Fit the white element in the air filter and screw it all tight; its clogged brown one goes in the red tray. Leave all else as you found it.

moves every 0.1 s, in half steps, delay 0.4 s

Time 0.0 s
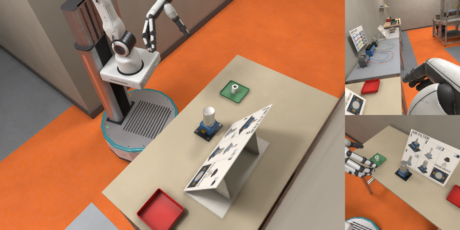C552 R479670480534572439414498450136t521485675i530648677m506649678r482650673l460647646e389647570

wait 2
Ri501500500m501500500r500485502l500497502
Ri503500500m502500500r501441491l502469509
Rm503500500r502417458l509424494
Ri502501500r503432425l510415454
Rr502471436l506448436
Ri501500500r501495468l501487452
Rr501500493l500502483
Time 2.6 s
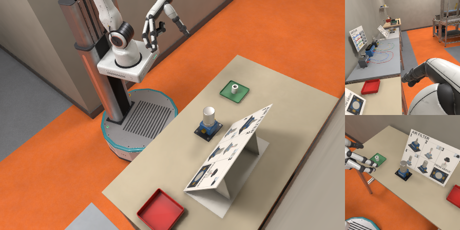C552 R479670480534572439414498450136t521484675i534647678m509649678r486557593l470555585e387632571

Re503464499
Re503474499
Re503480499
hold
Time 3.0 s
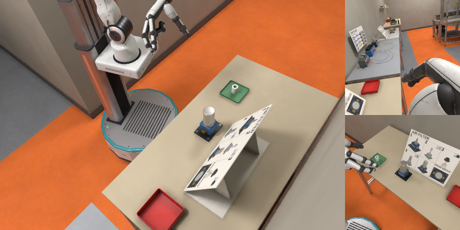C552 R479670480534572439414498450136t521484675i534647678m509649678r486557593l470555585e387621571

Re500490500
hold
hold
R500498500
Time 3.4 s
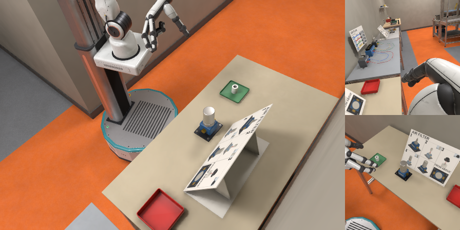C552 R479670480534572439414498450136t521484675i534647678m509649678r486557593l470555585e388616571

hold
hold
B500499500
B502491500
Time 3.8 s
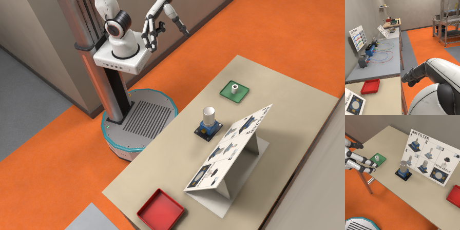C552 R479670480534572439414498450136t521484675i534647678m509649678r486557593l470555585e388615571

B506479500
B510466500
B513456500
B516448500
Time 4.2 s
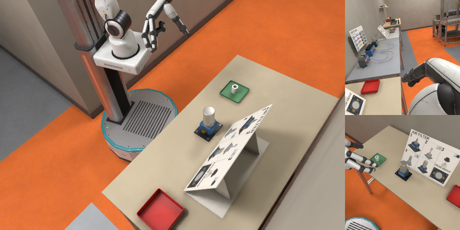C552 R479670480534572439414498450136t521484675i534647678m509649678r486557593l470555585e388615569

B517444501
B518440501
B517440500
B516443500
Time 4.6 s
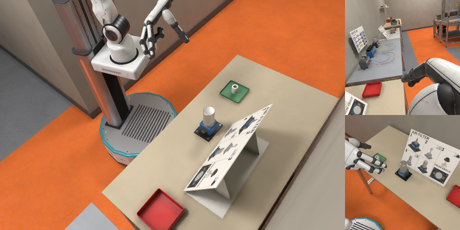C552 R478670467534572439414498450136t521484675i534647678m509649678r486557593l470555585e386615557

B514451500
B512459500
B508472500
B505484500
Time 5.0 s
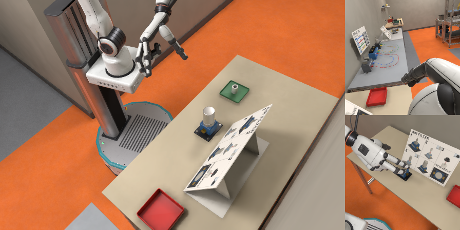C552 R475670440534572439414498450136t521484675i534647678m509649678r486557593l470555585e384615531

hold
hold
hold
hold
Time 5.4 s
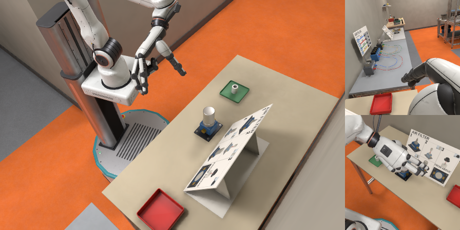C552 R473670421534572440414498449136t521484675i534647678m509649678r486557593l470555585e382615512

hold
R515504503504488508500t500505501i500495500m500495500
R533510508509476515500t500510501i500490500m500489500
R539512509511470519500t500512501i500491500m500488500
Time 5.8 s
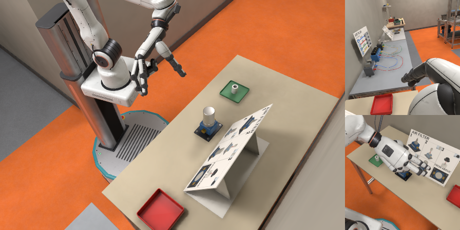C552 R473670421534572439414498450136t521484675i534647678m509649678r486557593l470555585e381615511

R539514509511470519500t500513500i500495498m500488500
R537516510510470518500t500512500i500493499m500488500
R539518509510470518500t500512500i500489500m500488500
R538522511511470517500t500513500i500488500m500488500
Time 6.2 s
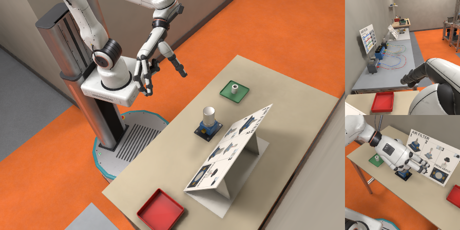C552 R477671421534576445419495442130t521490676i533640680m509643678r486557593l470555585e382615511

R539528509512470518500t500512500i500488500m500488500
R539532509512470518500t500510500i500489500m500488500
R541536510510468518500t500502500i500498500m500498500
R539540509510470518500t501514499i500493500m500493499r499501497l501501497
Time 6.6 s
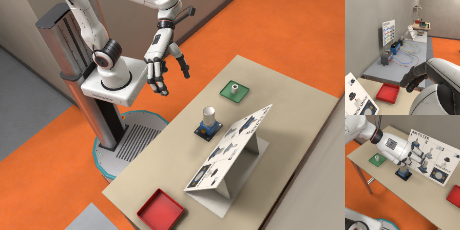C552 R487676425532586460437488423096t522508677i533626678m509625678r486557593l470555585e386614509

R539544509511470517500t500502500i500496500m500497500r499500500l501500500
R541552510511470517500t500502500i500498500m500498500r500500501
R541554510511470517500t499496501i500499500m500501501
R541558510511470517500t499499500
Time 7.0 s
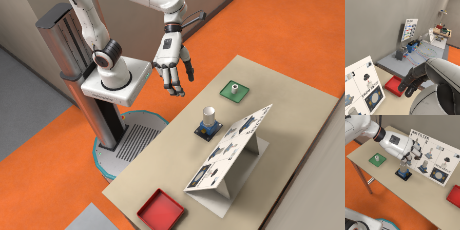C552 R494683427527592473455487411074t522519677i533615678m509614678r486557593l470555585e391614508

R541564510511470517500
R540568512511470517500
R540568512511470517500
R538564511511472517500
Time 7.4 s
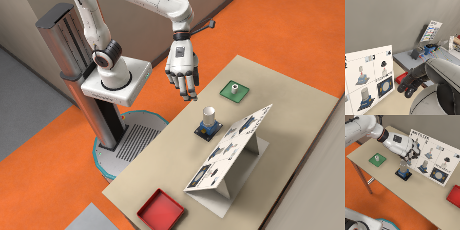C552 R503694430518597485478489403068t522522677i533612678m509612678r486557593l470555585e399613505

R532556509508476513500
R518534505506486506500
R503510502
hold
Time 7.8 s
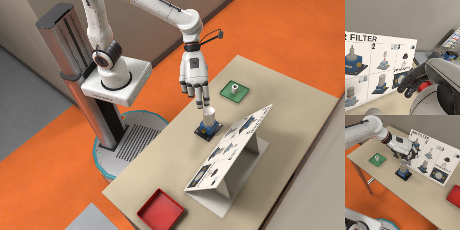C552 R512709433506600496501496400068t521522677i533611678m509612678r486557593l470555585e410614501

hold
hold
hold
hold
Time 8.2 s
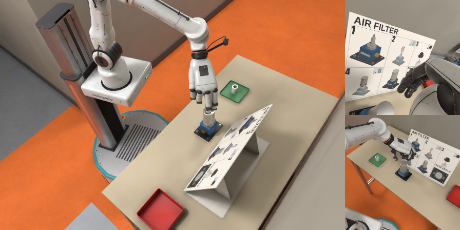C552 R516717435499600500513500401068t521522677i533611678m509612678r486557593l470555585e416615499

R496498499
hold
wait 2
R507522497500514500500
R513546494500530500500
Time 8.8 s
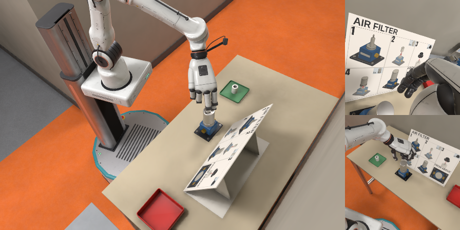C552 R516716435500600500512500401068t521522677i533611678m509612678r486557593l470555585e416615499

R513562494499538502500
R507562497499538502500
R500560500500536500500
R497556501498542499500
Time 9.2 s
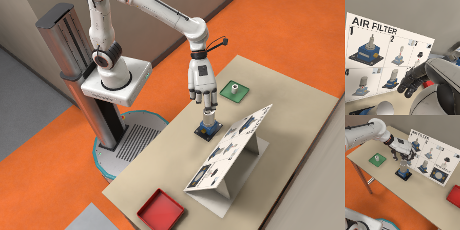C552 R516718434500600500508500400068t521522677i533611678m509612678r486557593l470555585e418615498

R497534501498564499500
R500512500500590500500
R500502500500604500500
R500504500501610503500
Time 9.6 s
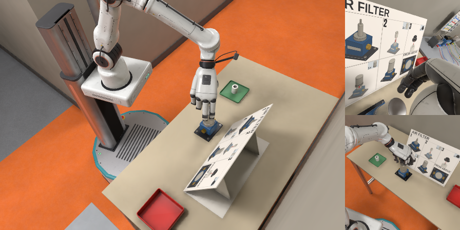C552 R518731434500600500480500402068t521522677i533611678m509612678r486557593l470555585e432620495

R499502502502608501500
R497504501502610501500
R498502499502608501500
R498504499503608499500
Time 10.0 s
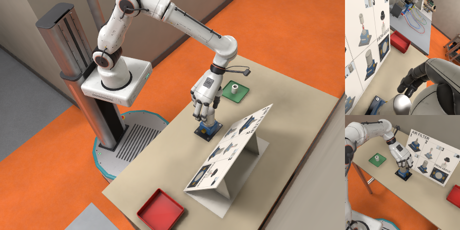C552 R518736434501600499420500440068t521522677i533611678m509612678r486557594l470555585e453634487

R498502499502606497500
R497500498502606497500
R497498498501600498500
R497500498502594497500
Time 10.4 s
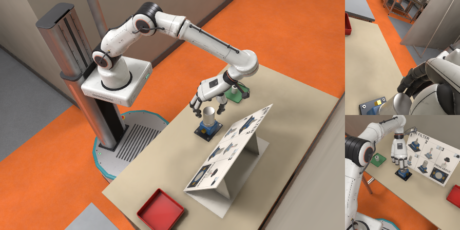C552 R518737434499600499400499509068t521522677i533611678m509612678r486557594l470555585e462645477

R497498501502574497500
R497496501502540497500
R500494500502510494500
R498496499
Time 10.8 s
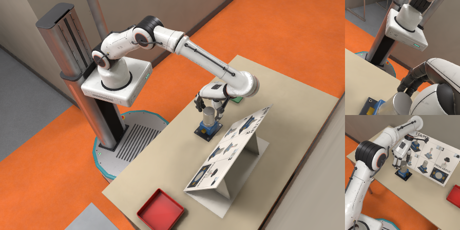C552 R518738434498600499437500577068t521522677i533611678m509612678r486557594l470555585e460650466

hold
Rt500505500i500495500m500494499
R497498498500504500500t500511500i500489500m500488499
R496498495500506500500t500512500i500488500m500487500
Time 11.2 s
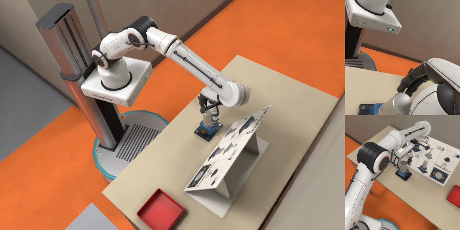C552 R518738434499600500466500594068t521522677i533611678m509612678r486557594l470555585e455647463

R497498498t500511500i500494500m500490500
Rt500502500i500499500m500501500
Rt501509498i499493499m500494498r500500499l500500498
R498500499500498500500t502524493i499485496m500487495r500500496l500500496
